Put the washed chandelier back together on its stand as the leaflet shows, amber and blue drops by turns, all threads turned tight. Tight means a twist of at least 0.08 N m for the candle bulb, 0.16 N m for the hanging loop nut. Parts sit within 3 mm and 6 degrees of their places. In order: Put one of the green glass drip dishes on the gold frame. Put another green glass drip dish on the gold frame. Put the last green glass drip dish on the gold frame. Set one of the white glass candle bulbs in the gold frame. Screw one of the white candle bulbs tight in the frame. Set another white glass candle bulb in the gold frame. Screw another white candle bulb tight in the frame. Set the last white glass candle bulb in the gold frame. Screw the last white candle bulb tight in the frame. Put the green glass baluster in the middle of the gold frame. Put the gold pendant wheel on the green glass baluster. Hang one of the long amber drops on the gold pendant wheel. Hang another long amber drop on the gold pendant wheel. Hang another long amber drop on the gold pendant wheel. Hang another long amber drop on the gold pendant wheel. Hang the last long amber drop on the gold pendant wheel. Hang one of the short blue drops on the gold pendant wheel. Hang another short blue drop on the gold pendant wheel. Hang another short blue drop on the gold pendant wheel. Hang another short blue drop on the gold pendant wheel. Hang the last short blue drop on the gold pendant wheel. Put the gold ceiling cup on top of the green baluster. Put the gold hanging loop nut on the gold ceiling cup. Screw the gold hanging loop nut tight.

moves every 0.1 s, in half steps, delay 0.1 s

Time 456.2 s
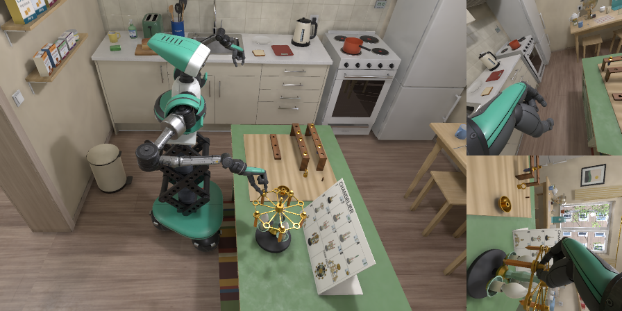C542 R546756478545569444583490554001t516535624i517558625m506545563r490543556l478541551e420720486 L516722712515596478416500446016t515475624i515431626m506457574r490460566l478461559e420723732

R500502500
R500502500
hold
hold
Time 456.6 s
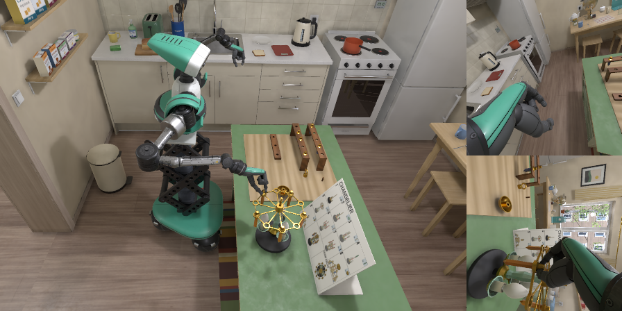C542 R546757478545569444583490554001t516535624i517558625m506545563r490543556l478541551e421720486 L516722712515596478416500446016t515475624i515431626m506457574r490460566l478461559e420723732

Rt502512496i502487495
Rt501504499i501496499
Rt500499500i500501500
Rt500499500
Rt500498500i499502500
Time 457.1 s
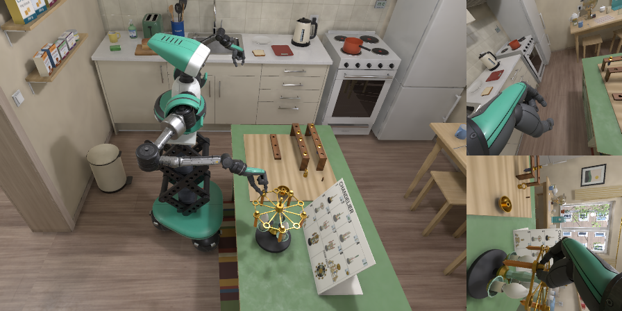C542 R546757478545569444583490554004t516533624i516560626m506545563r490543556l478541551e421720486 L516722712515596477416500446016t515475624i515431626m506457574r490460566l478461559e420723732

Rt500498500i499502500
Rt500495500i499506500m500500502r500499501l500499501
Rt500490500i500510500m500501504r500500503l501497503
Rt499492500i499508500m500499505r500499504l500498505
Rm500498508r500497505
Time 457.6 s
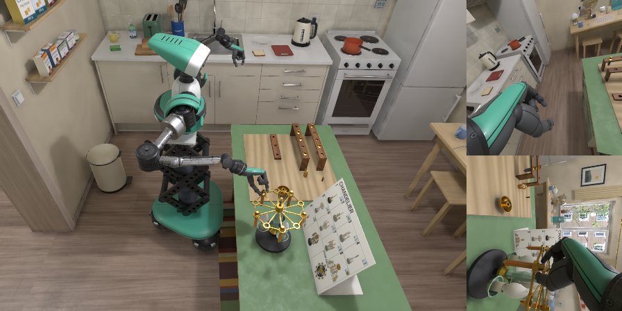C542 R546757478545569444583490554017t516525625i516569626m507546567r490543559l479539553e421720486 L516722712515596478416500446016t515475624i515431626m506457574r490460566l478461559e420723732

Rm500498505r500498506l500500503
Rm500499505l500501503
Rr500501503l500501503
Rr500500502l500500502
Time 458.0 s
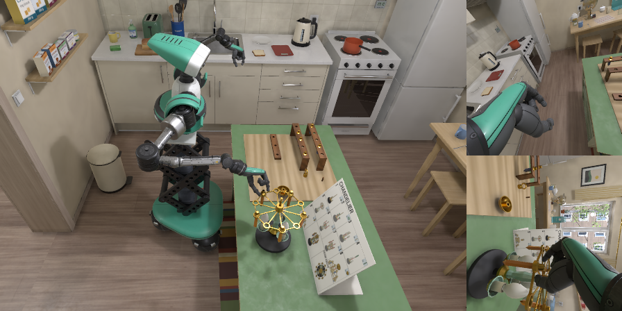C542 R546757478545569444583490554018t515523624i515570626m507543573r490541565l478540558e420720486 L516722712515596478416500446016t515475624i515431626m506457574r490460566l478461559e420723732

R500498500
R497486505m500500501l501500501
R492472510l501500501e495506505
R489458518
